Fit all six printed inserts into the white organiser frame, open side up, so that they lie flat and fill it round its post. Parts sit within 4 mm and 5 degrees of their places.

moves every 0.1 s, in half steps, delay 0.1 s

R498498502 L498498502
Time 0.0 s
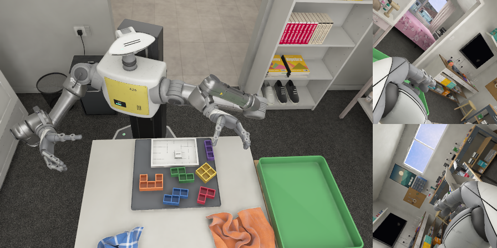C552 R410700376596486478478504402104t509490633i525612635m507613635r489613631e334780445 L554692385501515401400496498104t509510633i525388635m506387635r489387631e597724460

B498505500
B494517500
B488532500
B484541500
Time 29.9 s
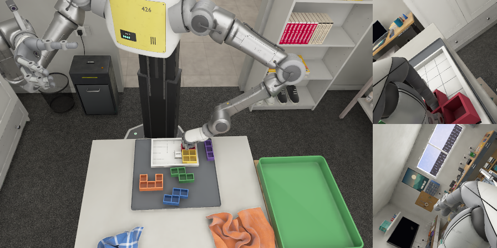C552 R431600379596486478478504403104t509490633i525612635m507613635r489613631e356680447 L520760424492600497599508513000t517458633i518440634m507452568r489454560e610656451

L500498502
Li500500499
hold
hold
Lt499503501i498494502m500501512r500503511
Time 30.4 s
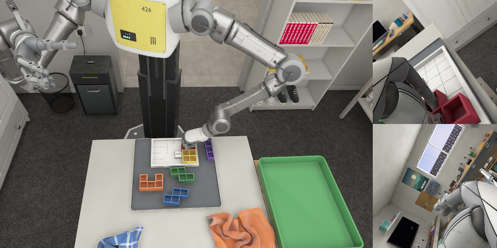C552 R431600379596486478478504402104t509490633i525612635m507613635r489613631e356680447 L520760424492600497599508513000t517458633i518440633m507452568r489454560e610656451

L498496502t499504501i499497502
hold
Li500503501
L498496504492500499500i500504500
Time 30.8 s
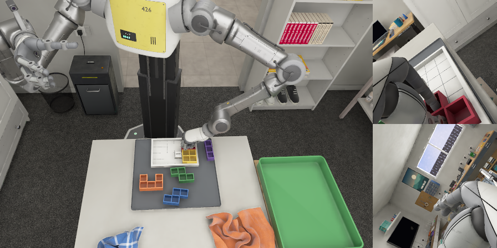C552 R431600379596486478478504402104t509490633i525612635m507613635r489613631e356680447 L520760424492600497599508513001t516462634i517437636m507453580r489457571e610656451

L499494506484500498500i501505500
L499492508480500498500i501506500
L499494506480500500500
L498502504486500499500t500496499i500504498
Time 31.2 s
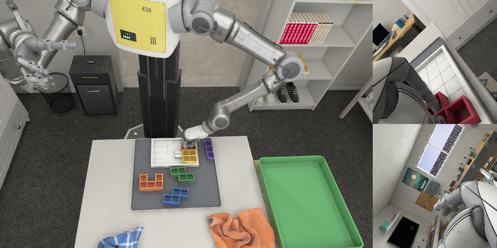C552 R431600379596486478478504402104t509490633i525612635m507613635r489613631e356680447 L520759424493599484599509512000t516462634i518442636m507453580r489457571e612660462

L498508502t501493498i501506497m500500499r500500499
L500508502t500496499i500502498
L500506502t499501500i499495500m500500501r500499500
Lt499504501i499491501r500500501
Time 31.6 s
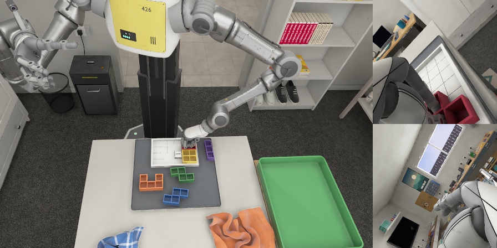C552 R431600379596486478478504402104t509490633i525612635m507613635r489613631e356680447 L520760424493598482599509512000t517460633i518443635m507453579r489457570e611662464

Lt499505501i499492501
hold
hold
L500484502
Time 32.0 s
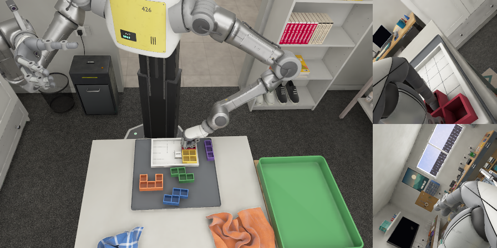C552 R431600379596486478478504402104t509490633i525612635m507613635r489613631e356680447 L520761424493598482599509512004t516464634i517435636m507453580r489457571e611662464

L498468498t500501500i500499500
L492452481500494502500t499504500i499496500
L486444455500486504500
L479458428500478504500
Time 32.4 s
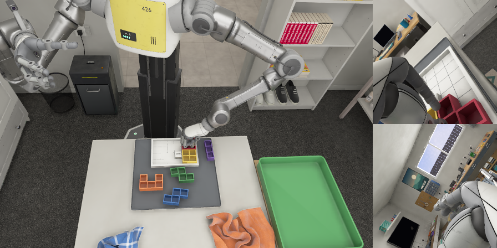C552 R431600379596486478478504402104t509490633i525612635m507613635r489613631e356680447 L519754421493598482598510515008t516467634i516433636m507453581r489457571e612659463

L473482408498474504500
L470494398496470504500i500499500
L470498398497470506500
L470498400497470506500
